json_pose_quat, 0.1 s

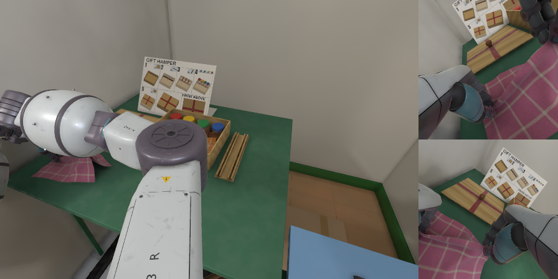R 716 387 905, 1 -1 -100, 99 -10 1, 0, tips 21 52 151, 29 67 154, 6 64 152. L 723 562 824, 1 0 -100, -100 5 -1, 0, tips 22 -47 155, 30 -65 156, 5 -62 155. Base. Camera 312 -190 1376, 77 22 -60, 29 -96 1
{"right": {"position": [0.716, 0.387, 0.905], "rotation": [0.007, 0.742, 0.671, 0.002], "gripper": 0.000, "thumb": [0.021, 0.052, 0.151], "index": [0.029, 0.067, 0.154], "middle": [0.006, 0.064, 0.152]}, "left": {"position": [0.723, 0.562, 0.824], "rotation": [0.004, -0.691, 0.723, -0.005], "gripper": 0.000, "thumb": [0.022, -0.047, 0.155], "index": [0.030, -0.065, 0.156], "middle": [0.005, -0.062, 0.155]}, "base": [0.000, 0.000, 0.000]}

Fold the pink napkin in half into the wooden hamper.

{"right": {"thumb": [0.025, 0.072, 0.143], "index": [0.029, 0.051, 0.147], "middle": [0.007, 0.060, 0.150]}, "left": {"position": [0.723, 0.562, 0.825], "thumb": [0.025, -0.078, 0.142], "index": [0.028, -0.043, 0.146], "middle": [0.006, -0.053, 0.150]}}
